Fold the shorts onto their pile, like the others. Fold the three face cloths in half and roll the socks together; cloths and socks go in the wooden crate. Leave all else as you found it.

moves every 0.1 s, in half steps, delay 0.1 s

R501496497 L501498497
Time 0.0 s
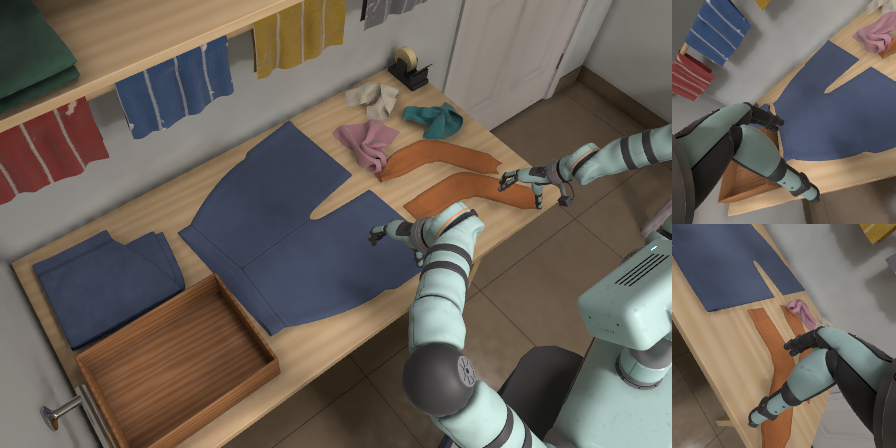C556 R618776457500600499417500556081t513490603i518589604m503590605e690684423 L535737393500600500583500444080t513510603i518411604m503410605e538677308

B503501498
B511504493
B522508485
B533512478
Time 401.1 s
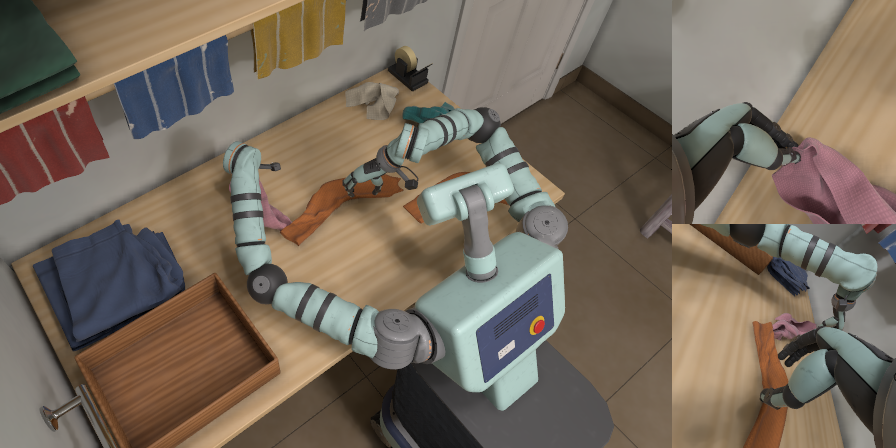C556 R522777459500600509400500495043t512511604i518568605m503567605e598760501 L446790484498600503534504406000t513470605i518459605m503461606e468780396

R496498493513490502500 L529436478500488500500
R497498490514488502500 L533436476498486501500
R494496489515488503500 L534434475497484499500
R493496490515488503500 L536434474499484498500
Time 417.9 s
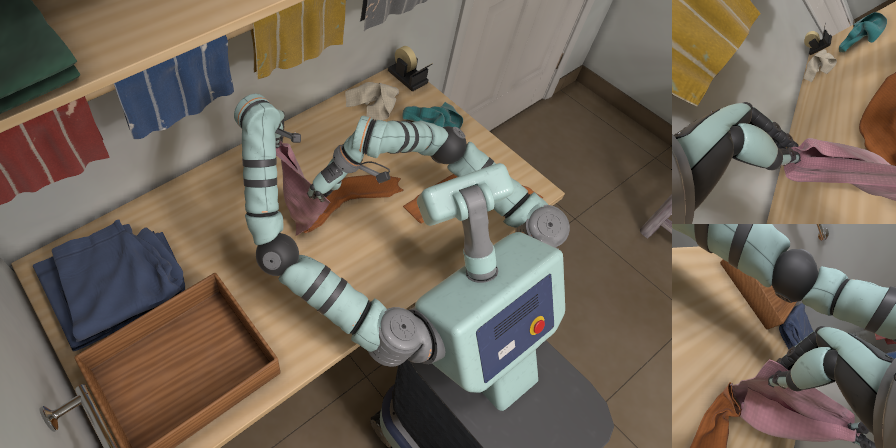C556 R497758442486597519417499444000t512531606i518540605m503543607e573755479 L470747474500600502489502401000t512470605i518459605m503461606e475755401

R528466515483508489500 L510500506500514500500
R525468514486508490500 L510500506500512500500
R525472514486506491500 L510500506500512500500
R522476511489506492500 L509500504500510500500
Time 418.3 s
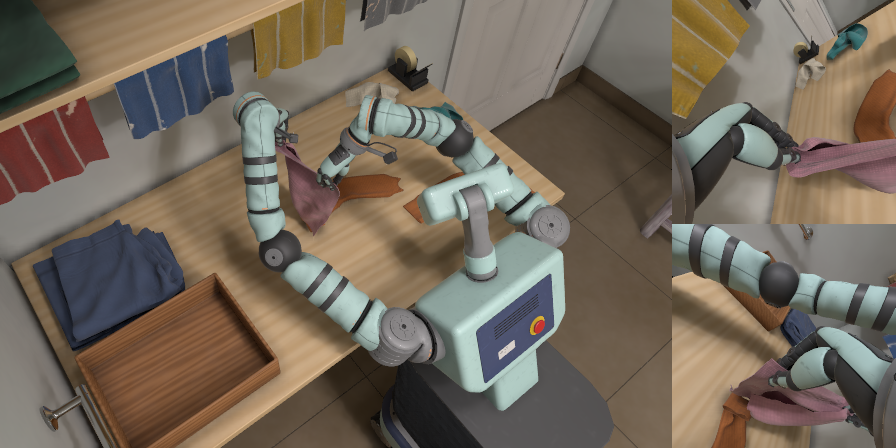C556 R503752445495600508414500449000t512531606i518539605m503543607e577750481 L472748476501600502478502402000t513470605i518460605m503462606e477756403

R514484506493504495500
hold
hold
hold
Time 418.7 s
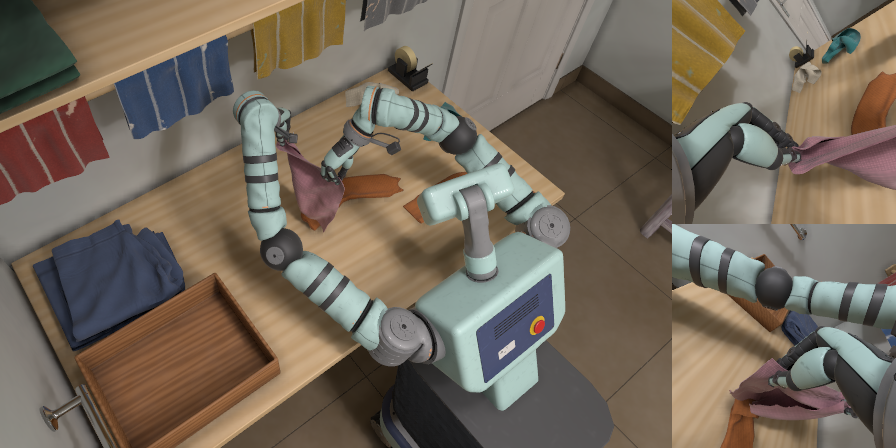C556 R505749447499600503413500451000t512531606i518539605m503543607e578748481 L473748476501600502475502403000t513470605i518460605m503463605e477756404

hold
hold
hold
hold
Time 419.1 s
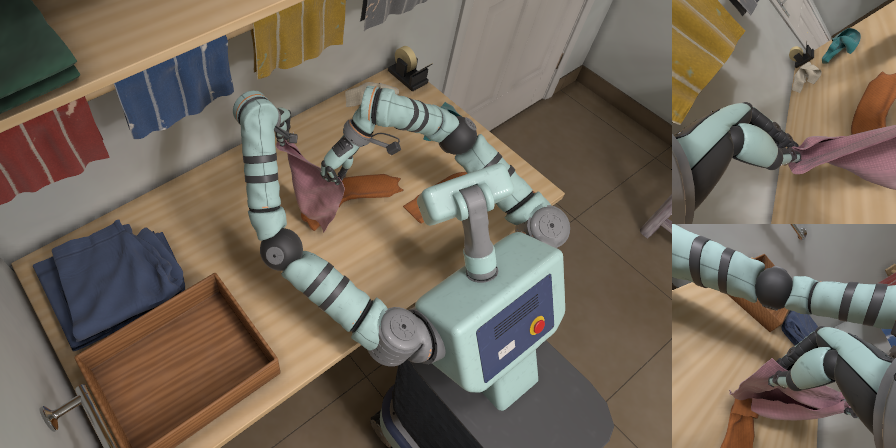C556 R505749447499600503413500451000t512531606i518539605m503543607e578748481 L473748476501600502475502403000t513470605i518460605m503463605e477756404

hold
hold
hold
hold
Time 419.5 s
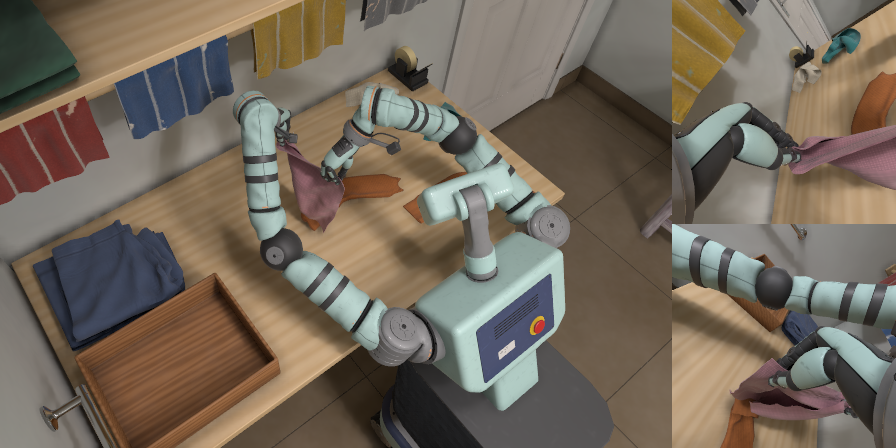C556 R505749447499600503413500451000t512531606i518539605m503543607e578748481 L473748476501600502475502403000t513470605i518460605m503463605e477756404

hold
hold
hold
R504500498 L500498500
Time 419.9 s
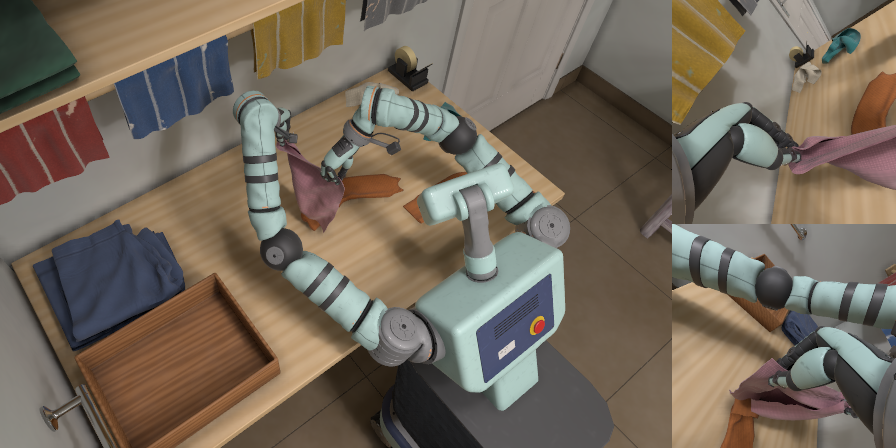C556 R505749447499600503413500451000t512531606i518539605m503543607e578748481 L473748476501600502475502403000t513470605i518460605m503463605e477756404

hold
Re499504503 L502500499e504504507
R504498498e504500503 Le504500503
Re506498503 Le505492497
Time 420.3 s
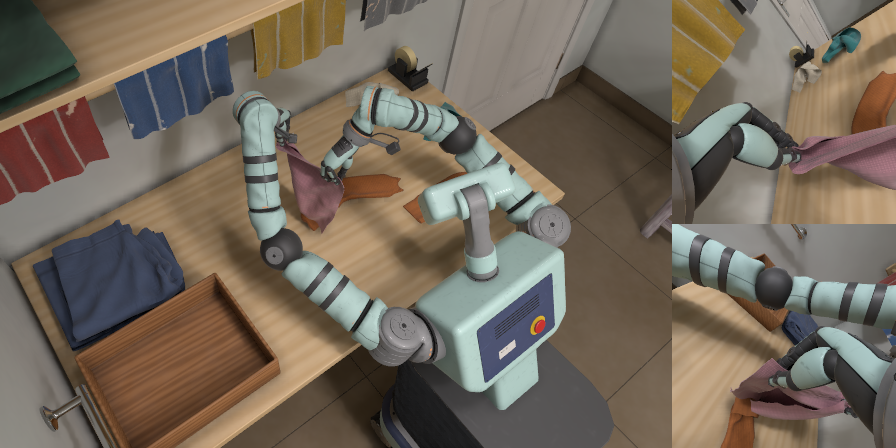C556 R505749447499600503413500451000t512531606i518539605m503543607e578749481 L473748477501600502475502403000t513470605i518460605m503463605e477756404

R504502498e506498503 Le505492497
Re508496503 L500502500e506492495
Re508496503 Le506490495
Re509494500 Le508486494
